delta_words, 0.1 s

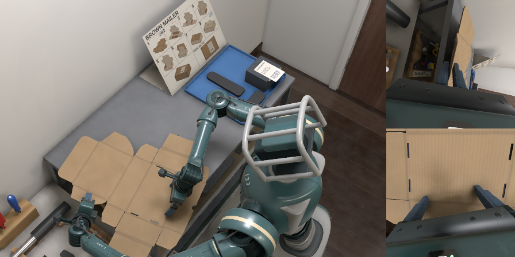R -58 1648 892, -36 93 5, 12 -1 99, 110. L -362 1622 879, -2 42 91, 35 -84 41, 11. Base. Camera 1666, 1 80 60, 100 -2 0

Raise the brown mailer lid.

R right 2 down 10 away 1 ccw 1 tipleft 1 open 1 L right 15 up 32 near 5 tipaway 1 cw 7 tipleft 9 close 4 B500500500
